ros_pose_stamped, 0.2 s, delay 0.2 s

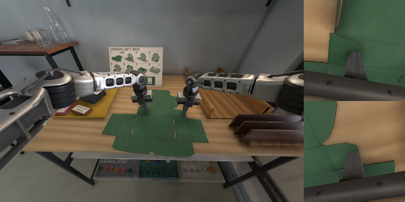R 538 -190 24, 4 -1 -100, -10 -99 1, 0. L 559 36 22, 2 -16 -99, -11 -98 16, 0. Base. Head 0 40. Camera 123 0 449, 77 0 -64, 0 -100 0
right_pose: {position: {x: 0.5376, y: -0.1905, z: 0.0239}, orientation: {x: 0.999, y: -0.050, z: 0.018, w: 0.005}}
right_gripper: {position: 0.0000}
left_pose: {position: {x: 0.5587, y: 0.0363, z: 0.0223}, orientation: {x: 0.995, y: -0.053, z: 0.013, w: 0.079}}
left_gripper: {position: 0.0000}
base: {forward: 0.0000, left: 0.0000, turn_left: 0.000}
head: {pan: -0.001, tilt: 0.700}

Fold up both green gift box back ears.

right_pose: {position: {x: 0.5359, y: -0.2114, z: 0.0136}, orientation: {x: 0.998, y: -0.049, z: 0.015, w: 0.034}}
right_gripper: {position: 0.0001}
left_pose: {position: {x: 0.5586, y: 0.0356, z: 0.0155}, orientation: {x: 0.995, y: -0.053, z: 0.013, w: 0.080}}
head: {pan: 0.001, tilt: 0.699}
